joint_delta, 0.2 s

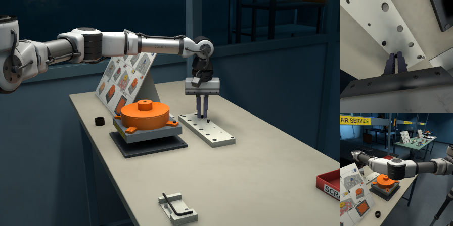R joints -50 89 96 64 -92 -84 104, 853 207 33, 0 1 -100, -89 45 1, 9. Torso joints 672. Base. Camera 263 -946 490, 36 87 -33, 92 -39 -3

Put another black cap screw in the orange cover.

R500501499500499498500491 B500500500
